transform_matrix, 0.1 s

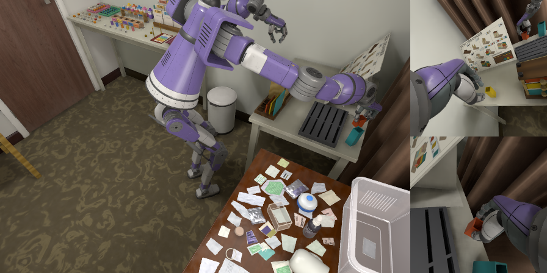R 631 -453 825, 0 0 -100, 99 -16 0, 27, tips 15 26 124, 23 68 125, 6 69 125, -10 42 57. L 499 81 992, 16 -9 -98, -85 50 -18, 16, tips 14 -31 124, 24 -62 125, 7 -62 125, -10 -40 66. Base. Camera -301 -937 1590, 23 64 -74, 93 -37 -3
right matrix: 0.158 0.987 -0.003 0.631 0.987 -0.158 0.003 -0.453 0.002 -0.004 -1.000 0.825; gripper: 0.027; thumb: 0.015 0.026 0.124; index: 0.023 0.068 0.125; middle: 0.006 0.069 0.125; ring: -0.010 0.042 0.057
left matrix: -0.504 -0.849 0.155 0.499 -0.863 0.497 -0.086 0.081 -0.004 -0.177 -0.984 0.992; gripper: 0.016; thumb: 0.014 -0.031 0.124; index: 0.024 -0.062 0.125; middle: 0.007 -0.062 0.125; ring: -0.010 -0.040 0.066
base: 0.000 0.000 0.000

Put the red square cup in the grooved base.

right matrix: 0.159 0.987 -0.002 0.610 0.987 -0.159 0.004 -0.431 0.003 -0.003 -1.000 0.845; gripper: 0.012; thumb: 0.017 0.041 0.121; index: 0.022 0.061 0.123; middle: 0.006 0.062 0.123
left matrix: -0.504 -0.849 0.156 0.499 -0.863 0.497 -0.085 0.081 -0.005 -0.178 -0.984 0.992; gripper: 0.015; ring: -0.010 -0.040 0.065
